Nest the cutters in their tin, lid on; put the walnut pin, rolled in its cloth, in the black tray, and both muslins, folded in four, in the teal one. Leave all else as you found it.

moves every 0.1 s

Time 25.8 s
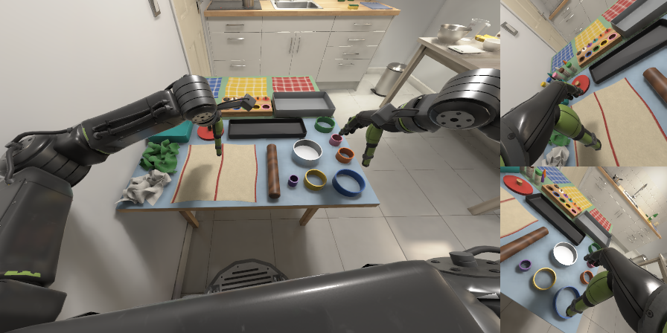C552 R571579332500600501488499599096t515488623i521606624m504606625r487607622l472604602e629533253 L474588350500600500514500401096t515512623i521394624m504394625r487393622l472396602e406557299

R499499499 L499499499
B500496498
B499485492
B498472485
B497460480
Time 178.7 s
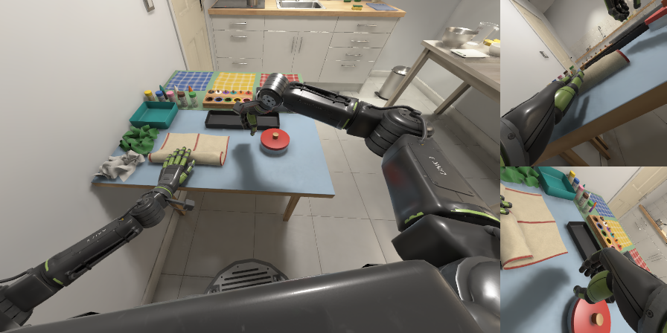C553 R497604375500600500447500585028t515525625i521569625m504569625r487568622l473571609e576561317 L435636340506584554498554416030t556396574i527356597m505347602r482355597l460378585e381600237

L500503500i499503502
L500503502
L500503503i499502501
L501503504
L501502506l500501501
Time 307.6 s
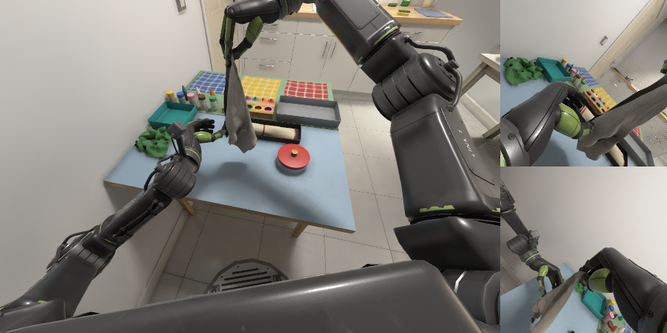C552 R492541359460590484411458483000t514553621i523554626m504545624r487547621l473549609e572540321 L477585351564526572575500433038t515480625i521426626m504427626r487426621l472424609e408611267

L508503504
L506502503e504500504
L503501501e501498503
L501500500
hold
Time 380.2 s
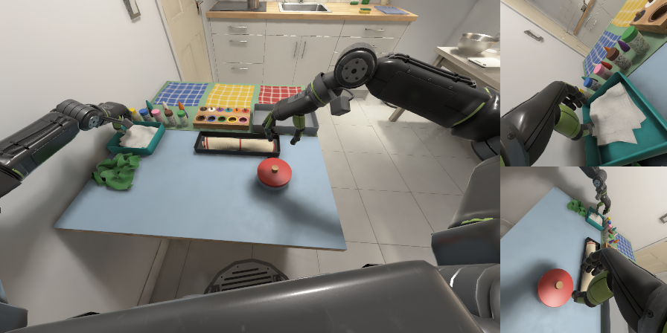C553 R523581332500600500404500528048t515515625i521578625m504579625r488578622l472581609e611547292 L374607377470591527495527404040t515480624i521426625m504425625r488425622l472423610e380563265

L511485493494502494500
L509487494495502495500
L507488495496501496500
L506491496496501497500
L505493497497501498500
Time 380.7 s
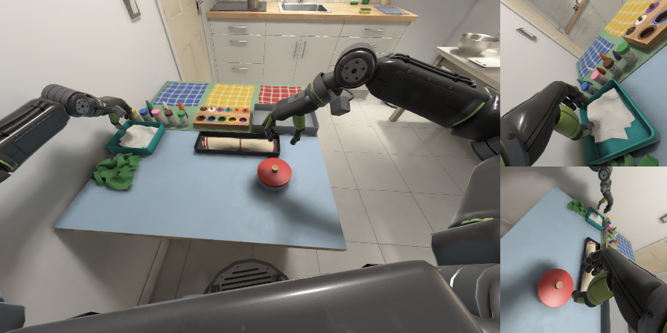C553 R523581332500600500404500528048t515515625i521578625m504579625r488578622l472581609e611547292 L379601374479596519494518402040t515480624i521426625m504425625r488425622l472423610e380559265

L503495498
L502497499
hold
hold
hold
L500499498499500499500t500495500i500504500m500505500r500505500l501504500
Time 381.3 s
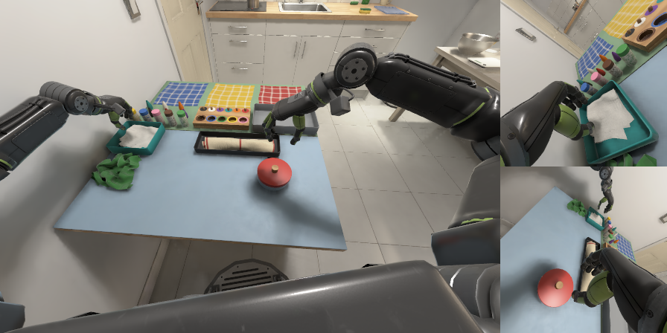C553 R523581332500600500404500528048t515515625i521578625m504579625r488578622l472581609e611547292 L379600374480596518494517402040t515480624i521426625m504426625r488425622l472423610e380559266

L501500498
L501501498498500500500i500504500m500505500r500505500l500504500
L501502498497500500500t500497500i500504500m500505500r500506500l500504500
L500502497496500500500t500497500m500505500r500505500l500504500
L500503496494500500500i500504500m500505500r500506500l500505500
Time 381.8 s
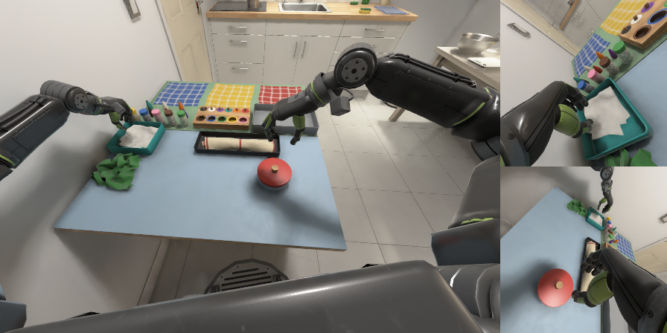C553 R523581332500600500404500528048t515515625i521578625m504579625r488578622l472581609e611547292 L379602372480597512494511401026t515474624i521433625m504434625r488434622l473430610e381558267

L500504496493500499500t500497500i500504500m500505500r500506500l500505500
L500505496493500499500t500497500m500505500r500506500l500506500
L501505495493500499500t500497500i500504500m500505500r500506500l500506500
L501505495492500500500t500496500i500504500m500505500r500506500l500506500
L500505496492500500500t500496500i500504500m500505500r500506500l500506500
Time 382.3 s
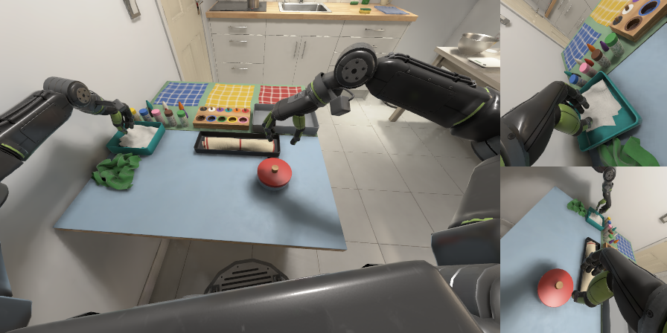C553 R523581332500600500404500528048t515515625i521578625m504579625r488578622l472581609e611547292 L379606370482598498495497400015t515469624i521439625m504442626r488444622l472439610e384558271

L500505496493500499500t500496500i500504500m500505500r500506500l500506500
L501506495493500499500t500496500i500504500m500505499l500506500
L501506495492500500500t500496500i500504500m500505499l500505500
L500505495492500500500t500496500i500504500m500504500
L500505495492500499500t500496500i500504500
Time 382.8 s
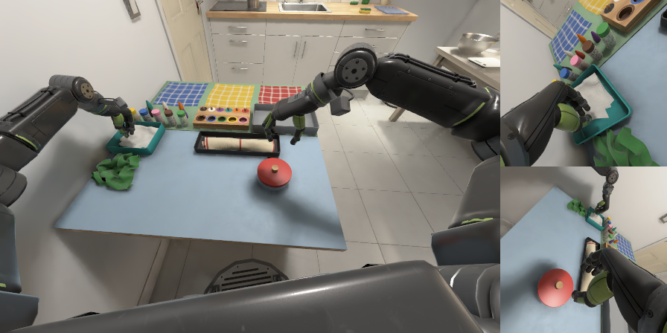C553 R523581332500600500404500528048t515515625i521578625m504579625r488578622l472581609e611547292 L379609367484597484495483402002t515464624i521444625m504449625r488449622l472447610e388558276

L501507496492500499500t500496500i500505500
L501508496493500500500t500496500i500505500
L500510496496500500500t500496500
L499512495t500499500i499501500
L499514495t500494498i499504498m500502499
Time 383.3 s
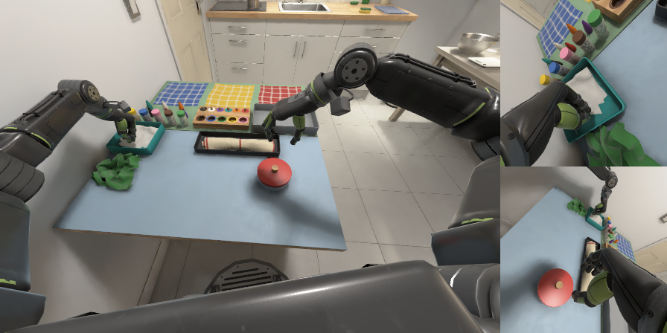C553 R523581332500600500404500528048t515515625i521578625m504579625r488578622l472581609e611547292 L379616365484596475494474404000t515460624i521448626m504450625r488449622l472447610e392559279

L499515496t501489496i499507497m500503498
L500514497
L500512497t501497499i500503499m500501500
L500509498m500500501
L500507499
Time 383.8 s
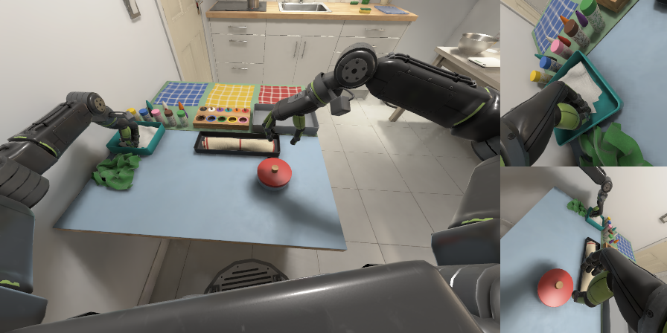C553 R523581332500600500404500528048t515515625i521578625m504579625r488578622l472581609e611547292 L379623364484596475495474404000t515459624i521449625m504450625r488449622l472447610e392563278

L501504499
L501502499m500500499
hold
Lt501495498i499504499m500502499r500504500l500504500
Lt501489497i499507498m500504499
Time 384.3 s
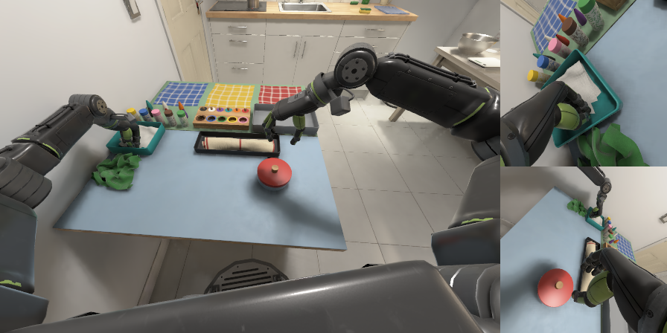C553 R523581332500600500404500528048t515515625i521578625m504579625r488578622l472581609e611547292 L379624364484596475494474403000t515459624i521449626m504451625r487450622l472449610e392564279

Lt501487495i499508497m500505499
hold
Lt502487495i499509496
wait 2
L500500499
L500501500
hold
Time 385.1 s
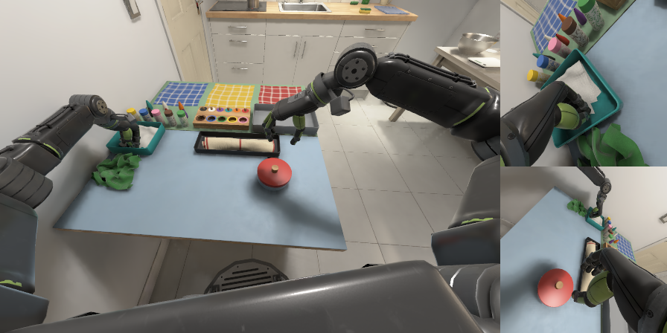C553 R523581332500600500404500528048t515515625i521578625m504579625r488578622l472581609e611547292 L379624364484596475495474403000t514457623i521449625m504452625r488453622l472451610e393564279

L501500499i499508497
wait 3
L501500499
L502500500
L504499500
L505499500
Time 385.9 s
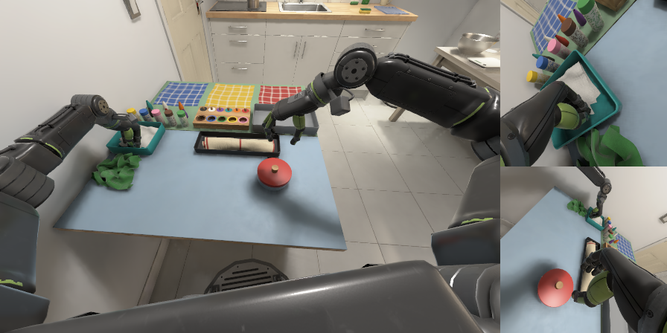C553 R523581332500600500404500528048t515515625i521578625m504579625r488578622l472581609e611547292 L380625365484596476494474403000t514457624i520450625m504452625r488453622l472451610e393564279

L506500500
L507500500
L508500500
L508500501
L507500501
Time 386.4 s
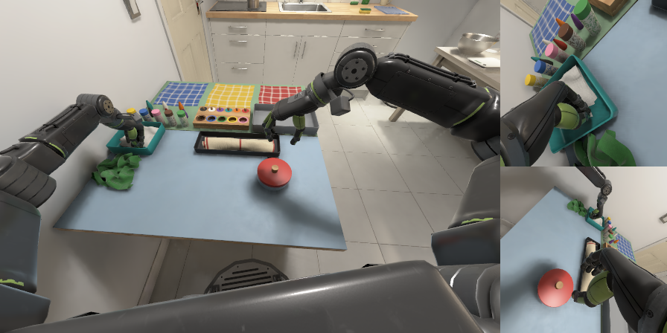C553 R523581332500600500404500528048t515515625i521578625m504579625r488578622l472581609e611547292 L383625366484596476495474403000t514458624i520450625m504452625r488453622l472451610e393564280

L507500500
L506500500
L504500500
L503500500
L503500499
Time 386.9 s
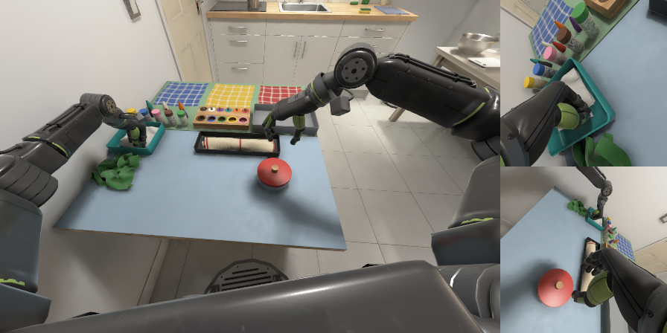C553 R523581332500600500404500528048t515515625i521578625m504579625r488578622l472581609e611547292 L385625366484596476495475403000t514457624i520450625m504452625r488453622l472451610e394564280

L502500499
hold
hold
L501498499t502488495
L501496499t502495498i500501499m500497500r499495500l499495500
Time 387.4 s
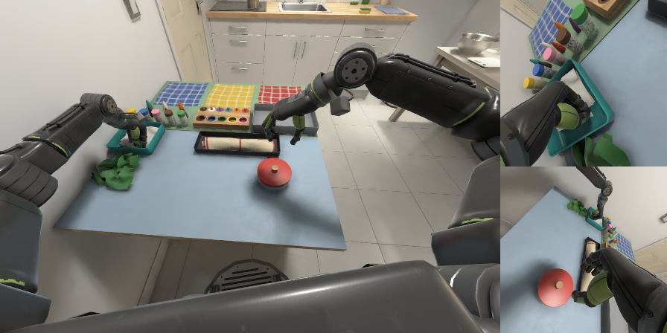C553 R523581332500600500404500528048t515515625i521578625m504579625r488578622l472581609e611547292 L385624366484596476494474404000t514457623i520449625m504452625r488452622l472451610e394564280

L500493499t501508500i501487502m500487501r500489500l498485501
L499489499t501517501i501483500m500480500r499480500l500479500
L500486499t500518501i500485500r500485500l501484500
L500483499t500512501i500491499m500490500r501490500l501493499
L500481498r501495500l501496499
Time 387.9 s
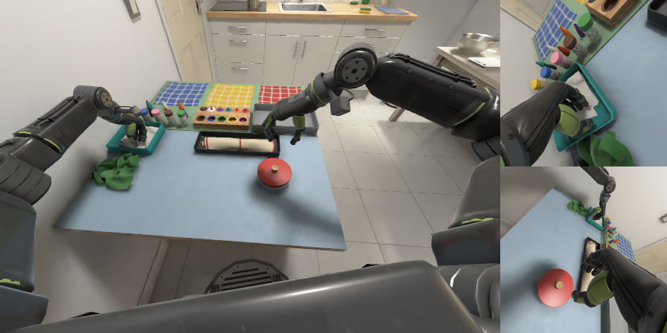C553 R523581332500600500404500528048t515515625i521578625m504579625r488578622l472581609e611547292 L385618366484596476494475403028t515475624i521432626m504432625r488433622l472430610e393562280

L500479497501500499500
L499478496505500499500
L499478495508500499500
L499479494509500499500
L500479494509500499500
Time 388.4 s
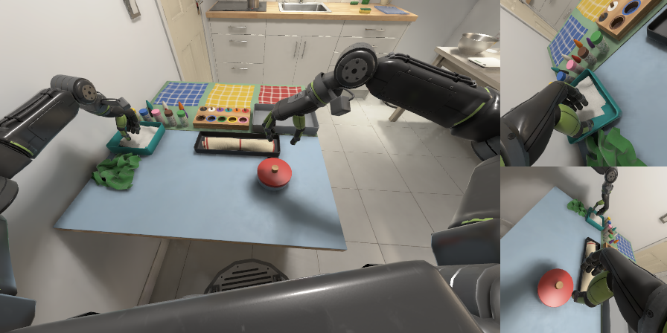C553 R523581332500600500404500528048t515515625i521578625m504579625r488578622l472581609e611547292 L385607365486598487494486401030t515476625i521431626m504431626r488430622l472428609e386559273

L500482495509500500500
L500484496508500500500
L500487496505500499500e492494489
L500489497504500499500e494494491
L500492497503500500500e496499493
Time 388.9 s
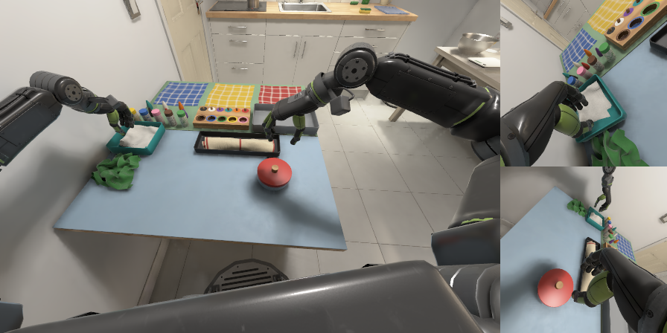C553 R523581332500600500404500528048t515515625i521578625m504579625r488578622l472581609e611547292 L385600363486599499494498400030t515476625i521431626m504431626r488430622l472428609e380557265

L500495498502500500500
hold
L501498499
hold
hold
L500499498501498500500t500497500i500501500m500501500r500503500l500503500
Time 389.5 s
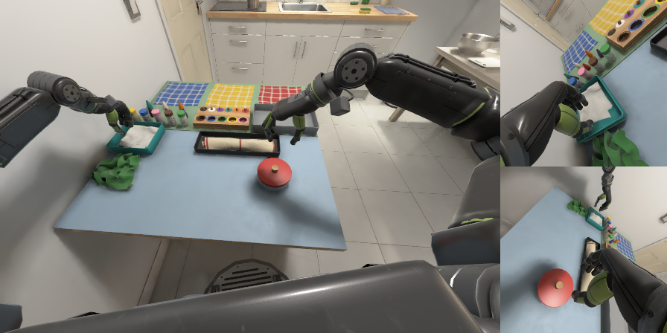C553 R523582332500600500404500528048t515515625i521578625m504579625r488578622l472581609e611547292 L385599363486599500494499400030t515476625i521431626m504431626r488430622l472428609e379557264

L500499496501497500500t500493499i500503499m500502499
L500499494500495500500t500498500i500501500m500501500
L501499493500493499500t500494499i500503500m500502500
L501499491501490499500t500501500i500499500m501500500
L501500488501488499500i500501500m500501500
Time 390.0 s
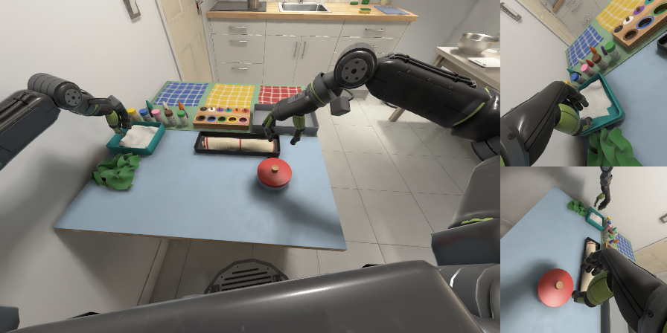C553 R523582332500600500404500528048t515515625i521578625m504579625r488578622l472581609e611547292 L385599361487599500503500400022t515470624i521433625m504433625r488433622l472431609e378557262

L501501486501486499500
L501501485501484499500t500502500
L501502484500483499500
L501502484500483499500
L500502484501483499500
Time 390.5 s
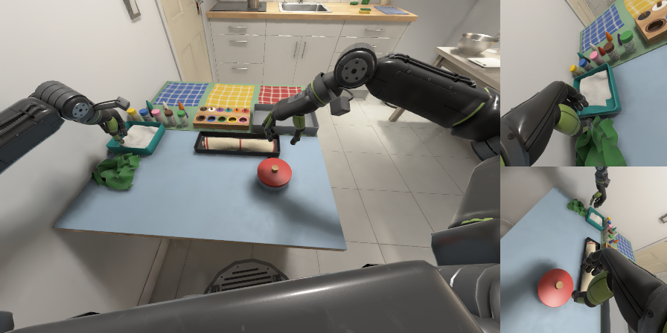C553 R523582332500600500404500528048t515515625i521578625m504579625r488578622l472581609e611547292 L385601352490599498535502406025t515473624i521433625m504433625r488433622l472431609e375558257

L500502484501483499500
L500503485501483499500
L500503485501483499500
L500503485500483499500e499499498
L499503485500483499500e500499500
